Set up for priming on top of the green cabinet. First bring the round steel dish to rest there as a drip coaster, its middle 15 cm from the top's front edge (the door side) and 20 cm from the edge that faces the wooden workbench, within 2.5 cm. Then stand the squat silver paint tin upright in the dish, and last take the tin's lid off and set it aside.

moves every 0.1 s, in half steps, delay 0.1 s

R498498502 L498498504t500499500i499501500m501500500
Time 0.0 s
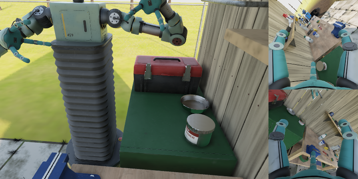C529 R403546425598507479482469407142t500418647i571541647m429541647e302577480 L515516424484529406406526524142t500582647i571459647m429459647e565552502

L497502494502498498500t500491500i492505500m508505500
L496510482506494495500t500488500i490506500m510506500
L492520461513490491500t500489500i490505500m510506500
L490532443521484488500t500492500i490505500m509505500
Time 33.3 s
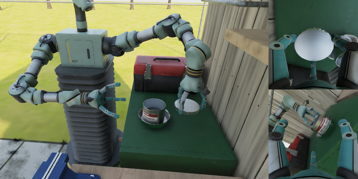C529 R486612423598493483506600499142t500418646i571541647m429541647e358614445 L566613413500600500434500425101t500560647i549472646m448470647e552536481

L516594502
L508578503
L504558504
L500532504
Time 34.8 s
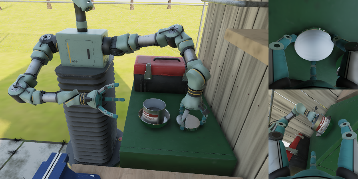C529 R485612423598493484507600499142t500418646i571541647m429541647e358615445 L569633413500600500434500425101t500560647i549472646m448470647e555547478

hold
Lt499480500i471514496m531516497
Lt500499500i500500501m500500501
L498494502t500502500i501499500m499499500
L498490502t500502500i502499500m498499500
L498472502t500503500i502499500m498499500
L496452504500500498500t500508500i507496500m494497500
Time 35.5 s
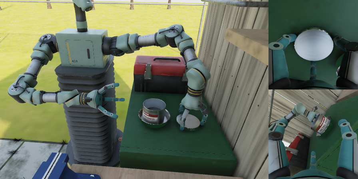C529 R485612423598493484507600499142t500418646i571541647m429541647e358615445 L569633413500600500434500425107t500562647i552470647m445468647e555547478

L493424507499502492500t500514500i514492500m487492500
L487404509497502486500t500511500i512493500m490494500
L479390510495504476500m496497499
L473384515492506467500t500501500e480422534
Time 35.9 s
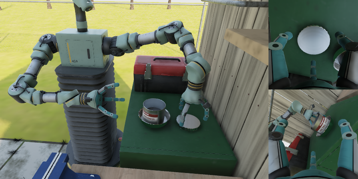C529 R485612423598493484507600499142t500418646i571541647m429541647e358615445 L569624413503600499433501426133t500575647i563464647m434462647e554542480

L467384516492508461500t500499500
L466388518489508457500
R498496502 L467398516492508459500
L471408515492508463500
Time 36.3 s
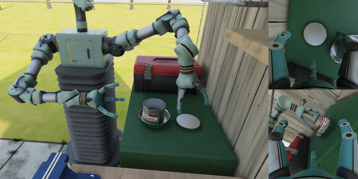C529 R485612423598493484507600499142t500418646i571541647m429541647e358615445 L565606415522597494432511428134t500575647i565462647m435462646e551528487

L477428513495506470500
L483448510496504480500
L491470507
hold
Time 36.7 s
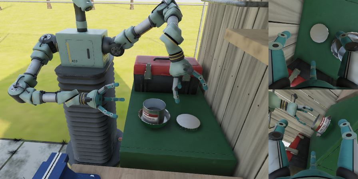C529 R485612423598493484507600499142t500418646i571541647m429541647e358615445 L562593417539591489432520430134t500575647i565462647m435462646e545518491

L498494502500500498500
hold
L496496502
hold
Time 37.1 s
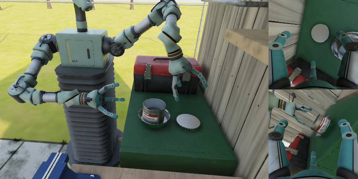C529 R485612423598493484507600499142t500418646i571541647m429541647e358614445 L562592417540591488432521430134t500575647i565462647m435462646e544517491

hold
hold
hold
hold
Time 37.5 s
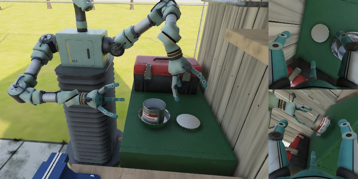C529 R485612423598493484507600499142t500418646i571541647m429541647e358614445 L561592417541591488432522430134t500575647i565462647m435462646e544516491

hold
hold
hold
hold
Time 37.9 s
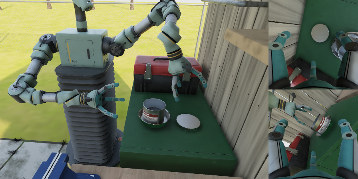C529 R485612423598493484507600499142t500418646i571541647m429541647e358614445 L561592417541591488432521430134t500575647i565462647m435462646e544516491

hold
hold
hold
hold
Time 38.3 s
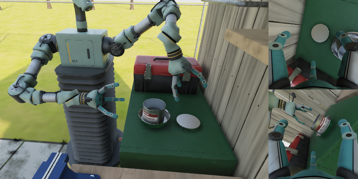C529 R485612423598493484507600499142t500418646i571541647m429541647e358614445 L561592417541591488432521430134t500575647i565462647m435462646e544516491

done
